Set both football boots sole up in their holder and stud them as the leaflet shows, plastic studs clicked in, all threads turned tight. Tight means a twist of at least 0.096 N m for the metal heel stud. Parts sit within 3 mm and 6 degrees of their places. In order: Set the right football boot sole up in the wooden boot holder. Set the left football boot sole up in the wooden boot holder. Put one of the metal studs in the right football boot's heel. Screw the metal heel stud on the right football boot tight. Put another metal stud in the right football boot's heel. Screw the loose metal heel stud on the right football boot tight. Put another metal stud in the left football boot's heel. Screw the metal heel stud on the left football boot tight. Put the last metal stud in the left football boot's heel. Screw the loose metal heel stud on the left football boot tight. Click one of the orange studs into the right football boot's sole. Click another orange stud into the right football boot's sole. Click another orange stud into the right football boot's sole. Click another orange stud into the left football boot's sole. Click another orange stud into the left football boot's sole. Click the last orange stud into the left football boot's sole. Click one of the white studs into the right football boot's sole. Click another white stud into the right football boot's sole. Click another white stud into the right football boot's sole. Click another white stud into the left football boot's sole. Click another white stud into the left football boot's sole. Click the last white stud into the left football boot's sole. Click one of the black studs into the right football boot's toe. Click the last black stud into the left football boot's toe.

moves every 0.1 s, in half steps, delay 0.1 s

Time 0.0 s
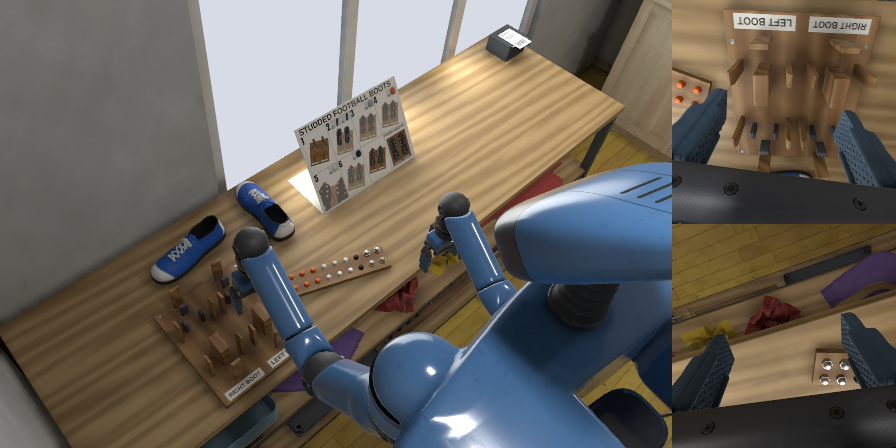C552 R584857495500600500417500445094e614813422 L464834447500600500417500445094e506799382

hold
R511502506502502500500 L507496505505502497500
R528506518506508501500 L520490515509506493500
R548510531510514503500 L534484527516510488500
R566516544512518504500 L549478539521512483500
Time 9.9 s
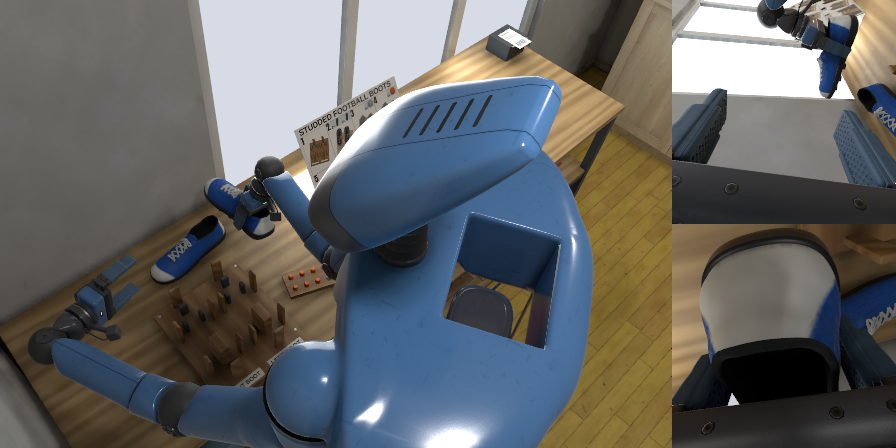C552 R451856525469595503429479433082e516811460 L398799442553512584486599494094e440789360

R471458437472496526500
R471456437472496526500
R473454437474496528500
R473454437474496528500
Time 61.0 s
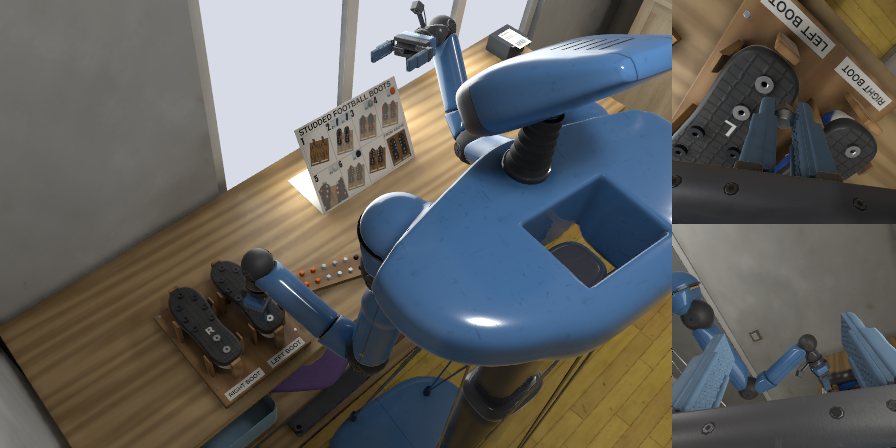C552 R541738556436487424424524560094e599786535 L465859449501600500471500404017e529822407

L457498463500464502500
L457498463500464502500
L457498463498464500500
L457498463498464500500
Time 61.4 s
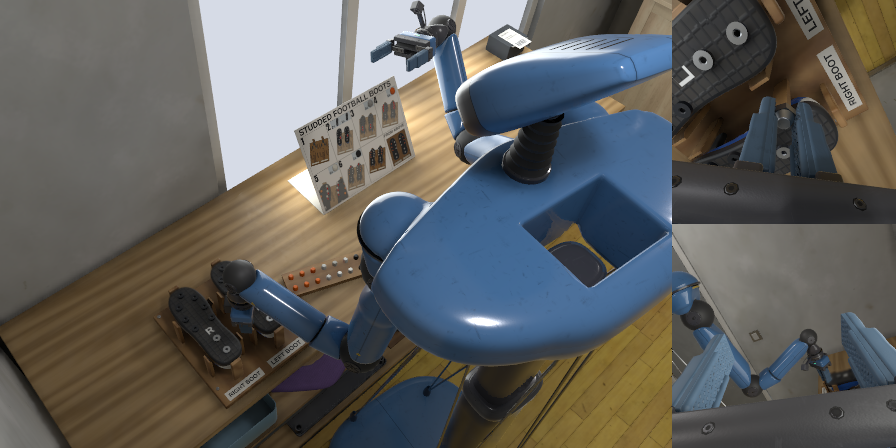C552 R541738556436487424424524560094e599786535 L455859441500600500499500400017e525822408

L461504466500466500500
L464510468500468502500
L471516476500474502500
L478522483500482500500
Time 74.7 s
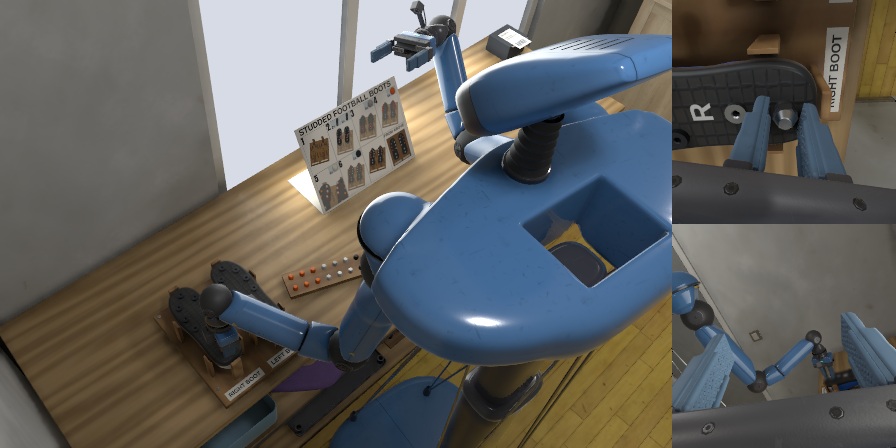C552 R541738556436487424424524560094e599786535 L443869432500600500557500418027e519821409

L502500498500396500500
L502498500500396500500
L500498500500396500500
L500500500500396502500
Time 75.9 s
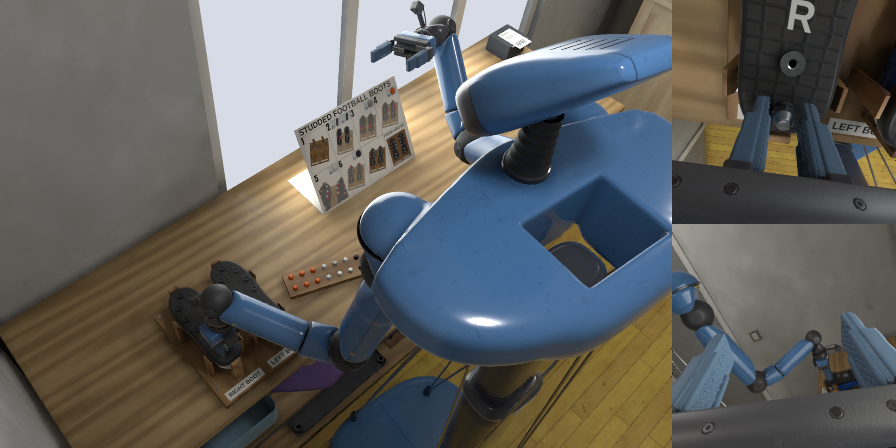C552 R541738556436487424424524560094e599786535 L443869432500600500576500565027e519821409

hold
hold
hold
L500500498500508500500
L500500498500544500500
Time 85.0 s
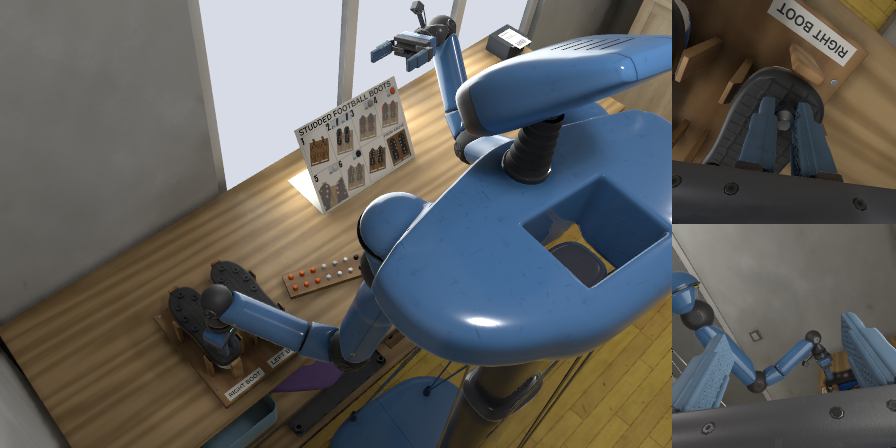C552 R541738556436487424424524560094e599786535 L443869432500600500448500415018e519821409

L500500502500604500500
L500498500500604500500
L500498500500604500500
L500500500500604500500
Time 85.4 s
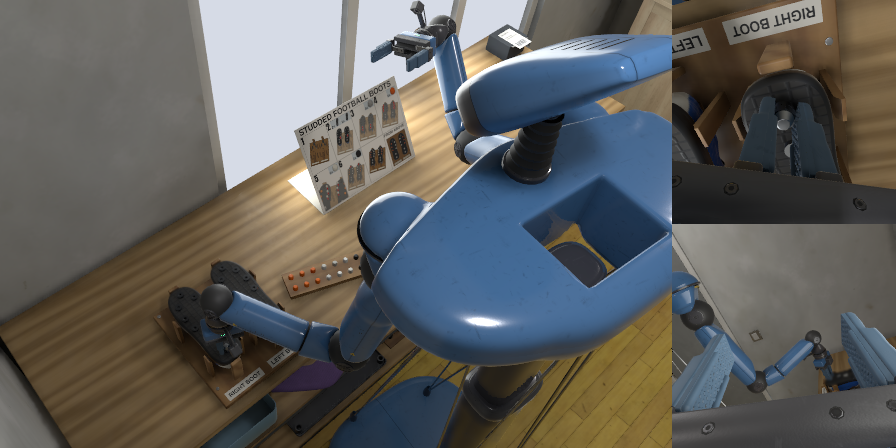C552 R541738556436487424424524560094e599786535 L443869432500600500402500478018e519821409

L500500500500604500500
L500498500500602500500
L500498500500604500500
L500498500500604500500
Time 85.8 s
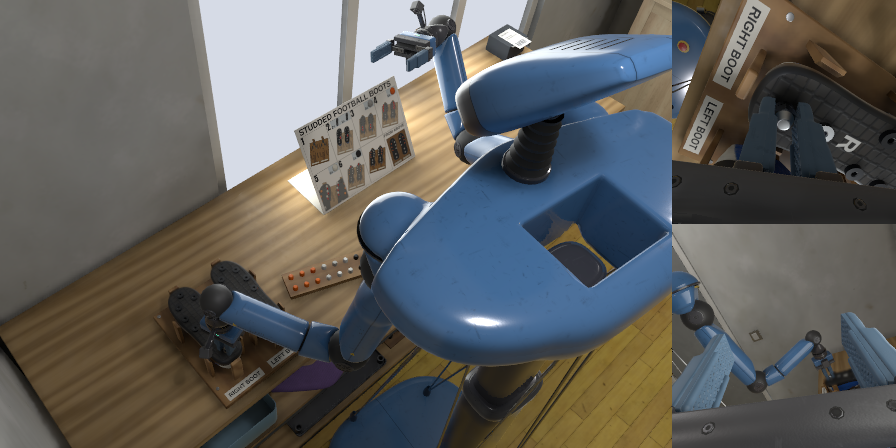C552 R541738556436487424424524560094e599786535 L443869432500600500416500555018e519821409

L500500498500604500500
L502500500500598500500
L502498500500560500500
hold
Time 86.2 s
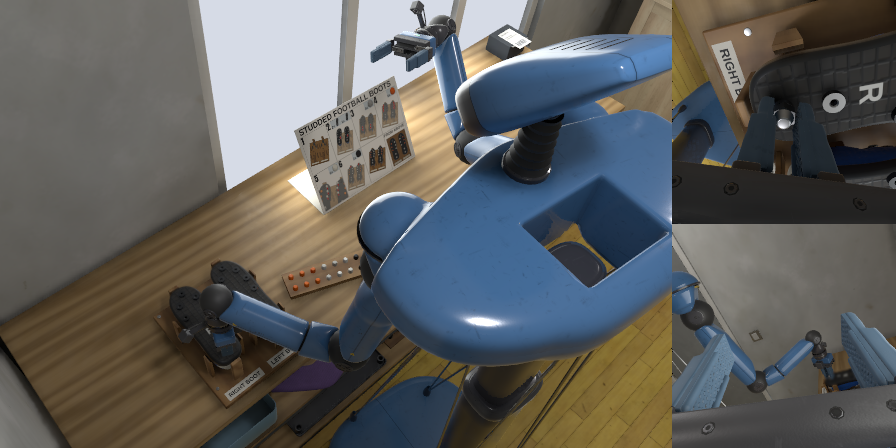C552 R541738556436487424424524560094e599786535 L443869432500600500474500597019e519821409

L500500500502504500500
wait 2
L502500500500502500510
L502500500500502500506
hold
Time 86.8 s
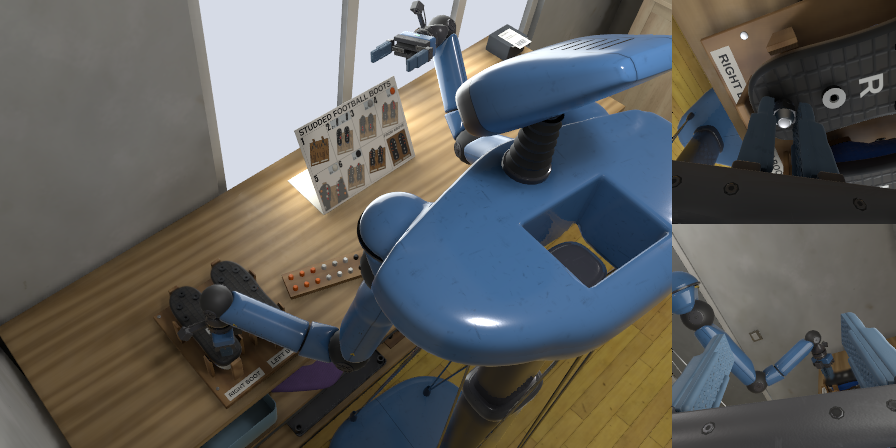C552 R541738556436487424424524560094e599786535 L443869432500600500478500597019e519821409

L500500500500500500500
hold
L500498500
hold
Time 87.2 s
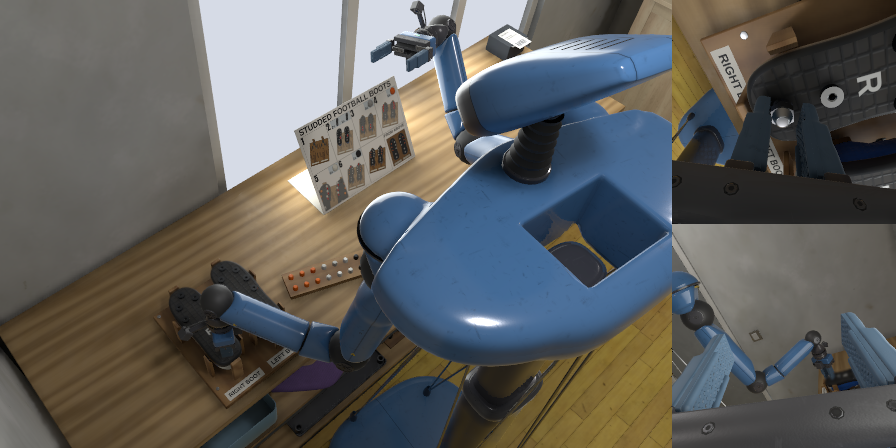C552 R541738556436487424424524560094e599786535 L443869432500600500478500597025e519821409

L500492500
L500484500
L504474503
L509468507
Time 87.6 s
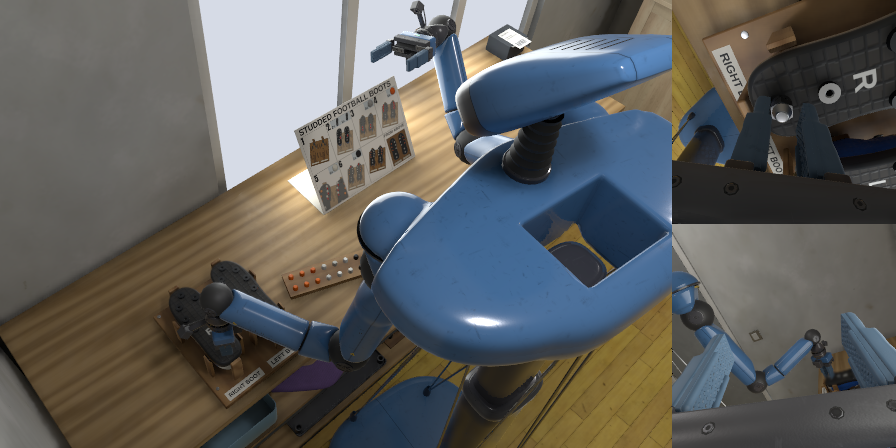C552 R541738556436487424424524560094e599786535 L443867432500600500478500597025e519821409

L520468517
L534470529500498500500
L550480542
L563490554500498498500
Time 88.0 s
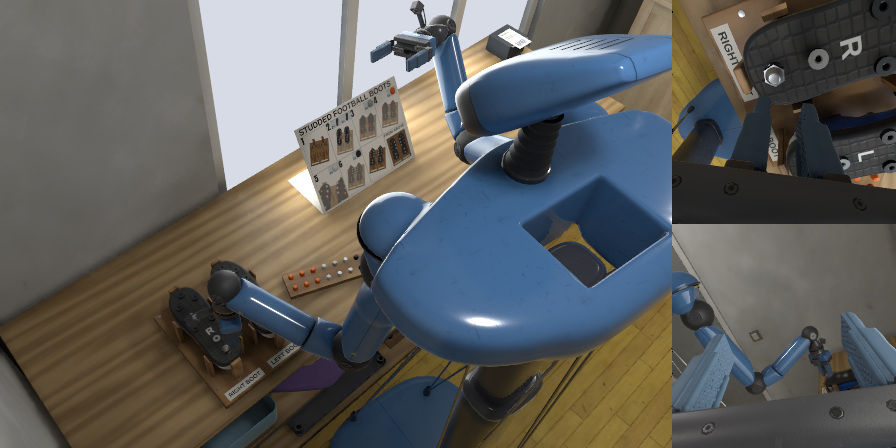C552 R541738556436487424424524560094e599786535 L449860437499600500477500597025e521822409

L572496561500496498500
L576500564500496500500
L577502566500496500500
L577504566
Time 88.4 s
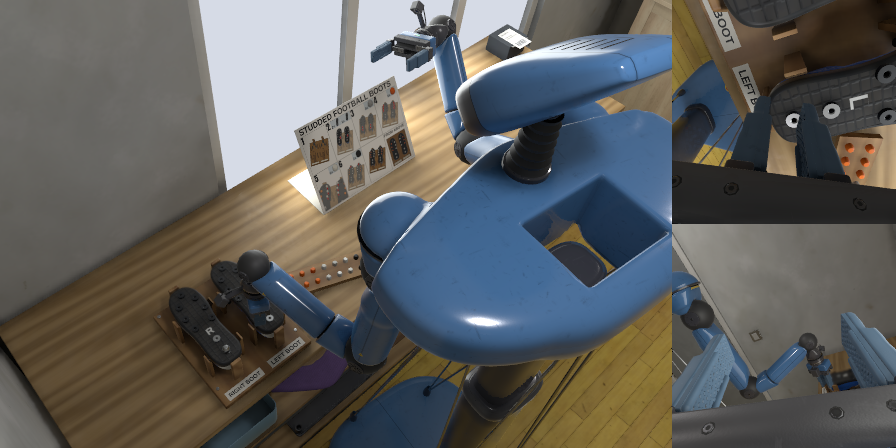C552 R541738556436487424424524560094e599786535 L465859451499600499474500597025e528822407

L577504566502496498500
L577504568502496498500
L575508568502496498500
L575514566
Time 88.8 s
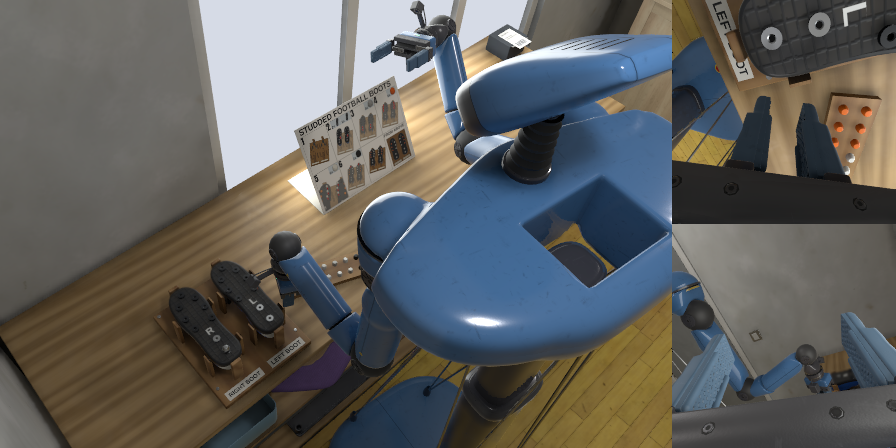C552 R541738556436487424424524560094e599786535 L483860465499600500472500596025e532822406

L575520566500496500500
L575524566
L573528565502496498500
L574532563
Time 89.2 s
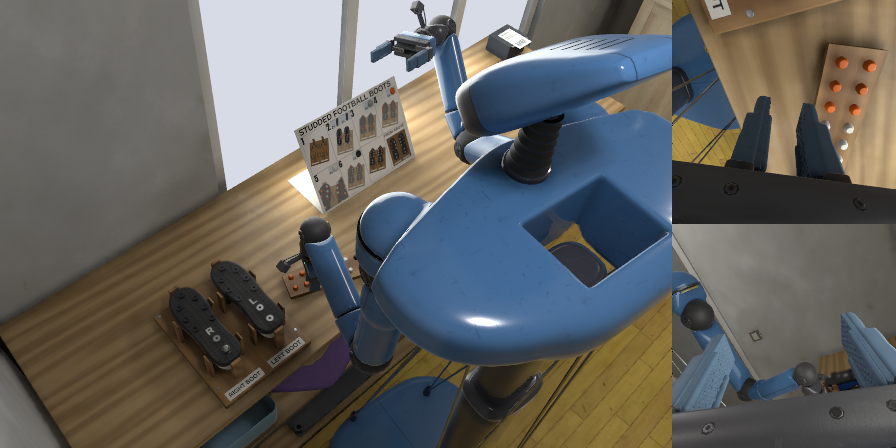C552 R541738556436487424424524560094e599786535 L499865480499600499470500595025e531822408

L573532565500496498500
L573532565
L573532565502496498500
L573532565
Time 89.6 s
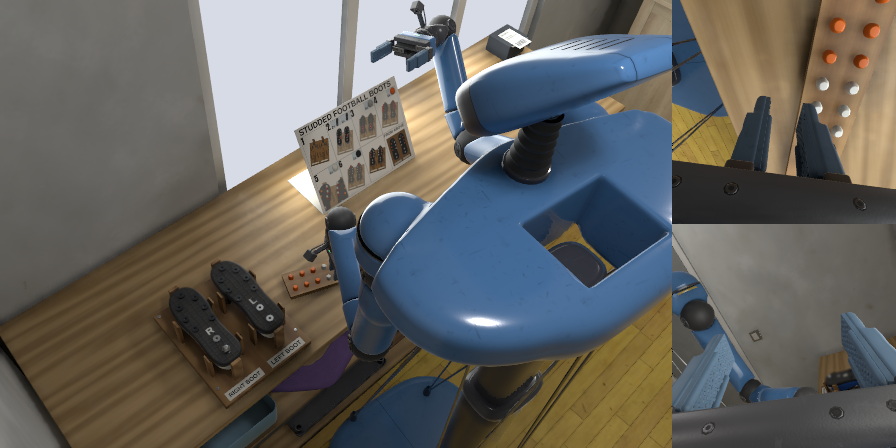C552 R541738556436487424424524560094e599786535 L516872494499600499467501594025e531822415

L573530565502498500500
L571532565500496500500
L568534560500496498500
L561536553
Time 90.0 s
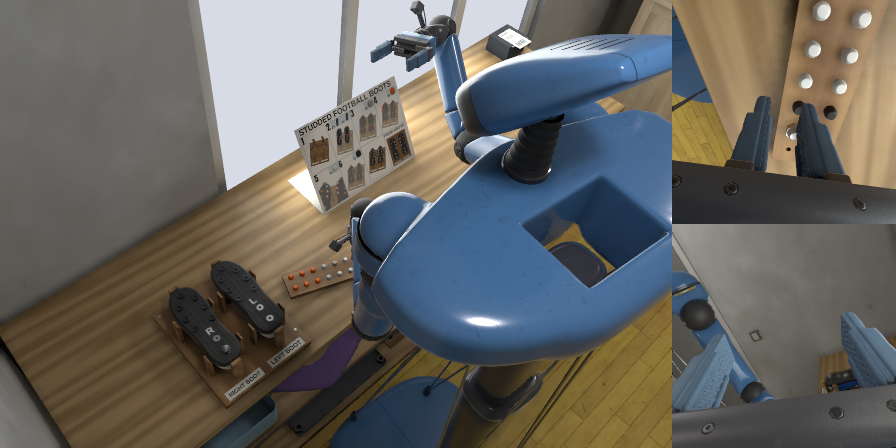C552 R541738556436487424424524560094e599786535 L532879508499600499464501593025e532820426

L546536543502498498500
L534532531
L520526517
L509520507
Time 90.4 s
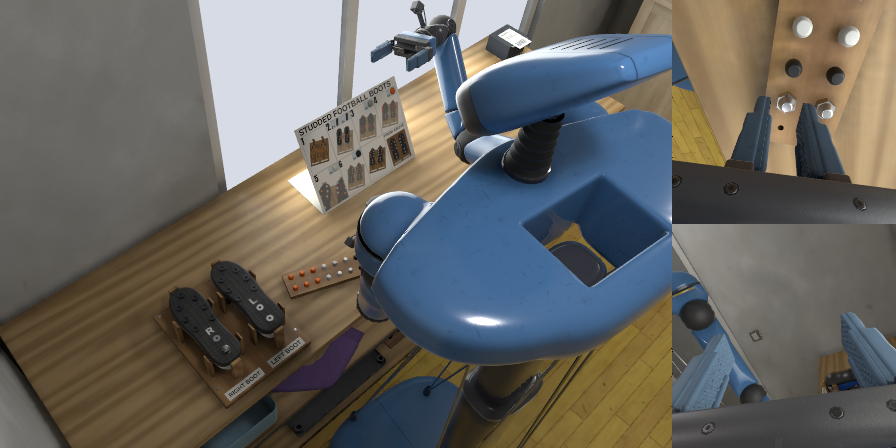C552 R541738556436487424424524560094e599786535 L542887516500600500463500593025e535817437

hold
hold
hold
L500500500
L500502500
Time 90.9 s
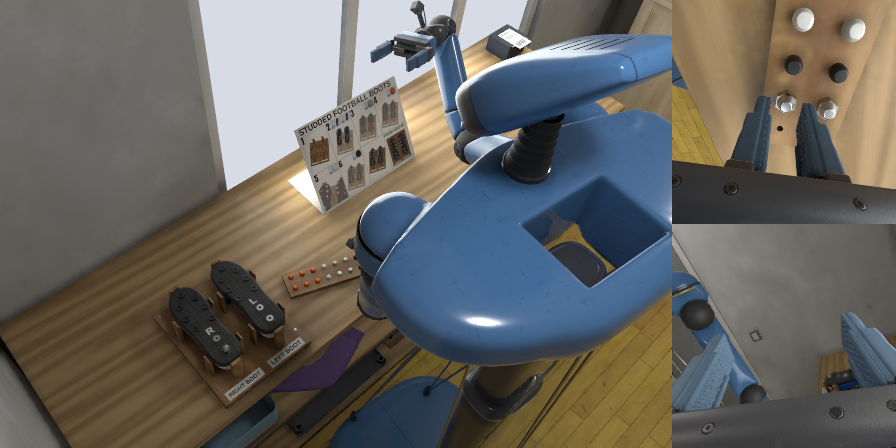C552 R541738556436487424424524560094e599786535 L542889516500600500463500593025e536816438

L498512500
L494522499
L494524497
L498522500
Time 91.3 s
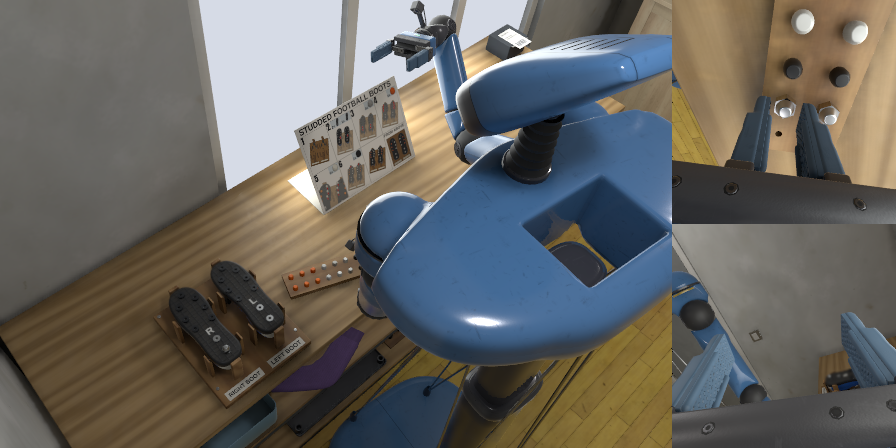C552 R541738556436487424424524560094e599786535 L542892516500600500463500593025e535816438

L500512500
hold
L500500498
L500500498500500500475
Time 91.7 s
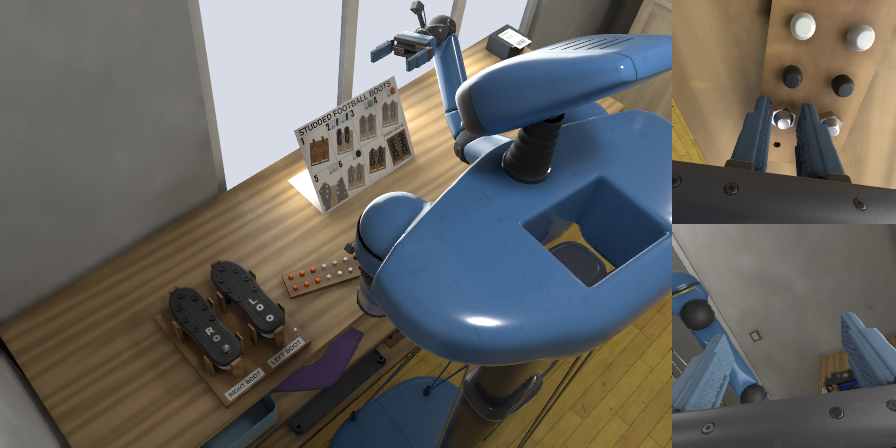C552 R541738556436487424424524560094e599786535 L541895516500600500463500593025e535816439

hold
hold
hold
hold
hold
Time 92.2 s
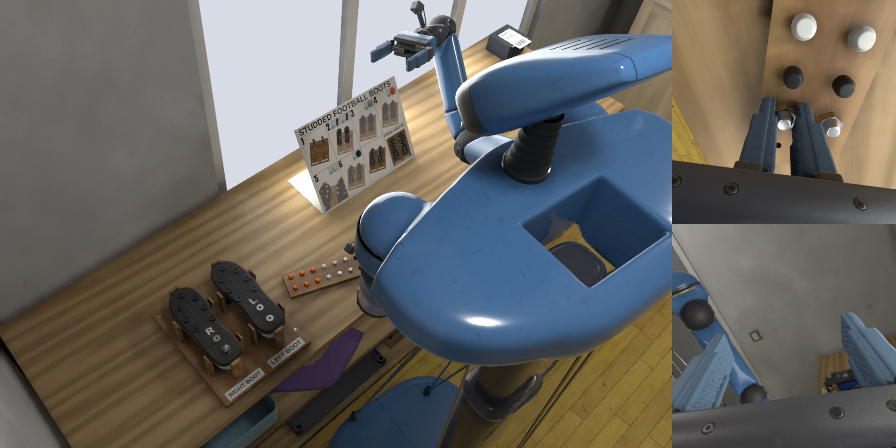C552 R541738556436487424424524560094e599786535 L541895516500600500463500593017e535816439

L500496500
L500488500
L498478498
L497470495500496500500
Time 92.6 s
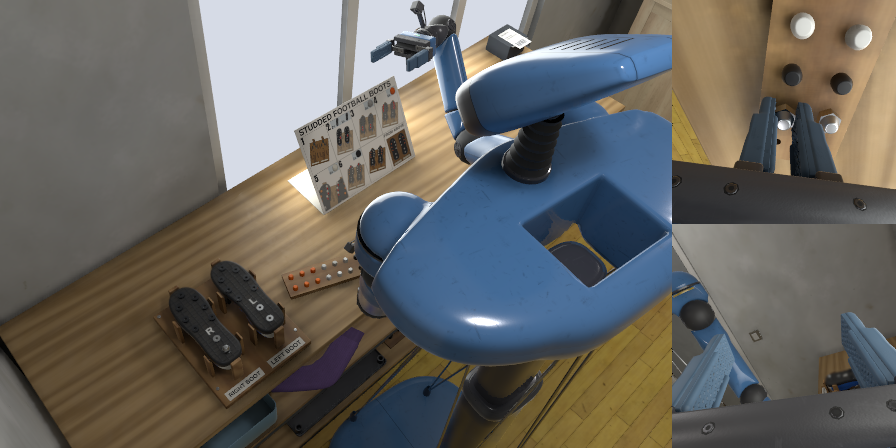C552 R541738556436487424424524560094e599786535 L541893516500600500463500593017e535816439

L491464493500492500500
L484460487500486500500
L475464480500478502500
L465470475498472502500
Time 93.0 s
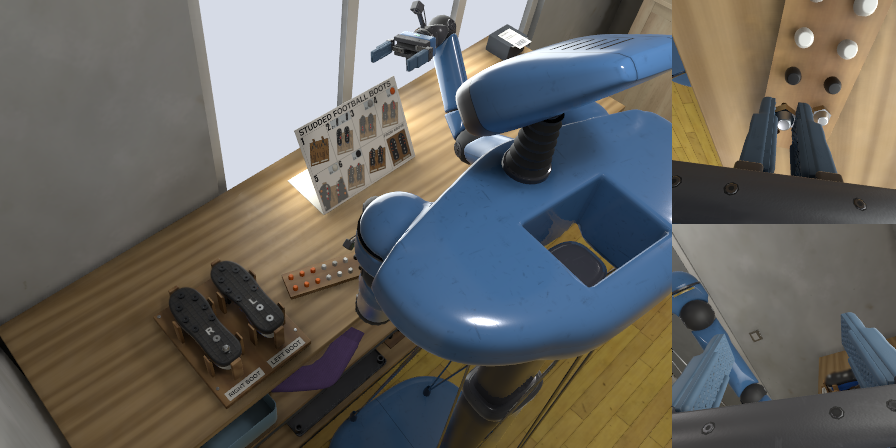C552 R541738556436487424424524560094e599786535 L538885514500600500456500590017e535817435

L460476470498468500500
L456480467500464500500
L455480465500462500500
L454480467500464500500
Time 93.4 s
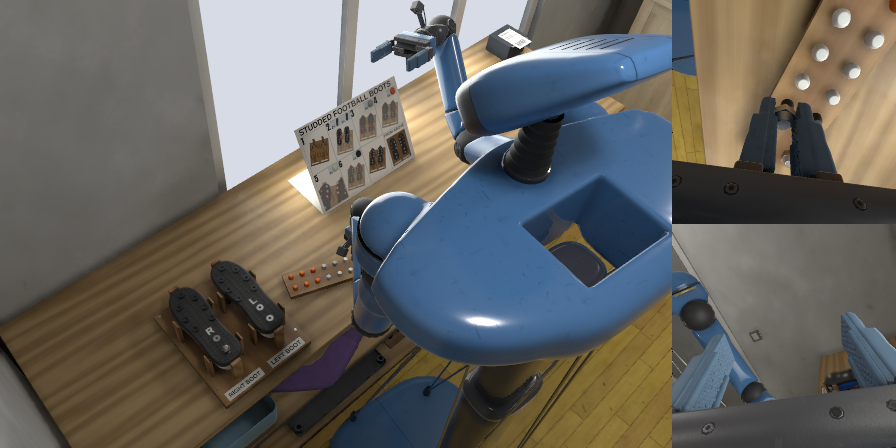C552 R541738556436487424424524560094e599786535 L529880508500600500434500575017e532819428

L456482467500464500500
L457482465500462502500
L454480467498464502500
L454480467498464500500
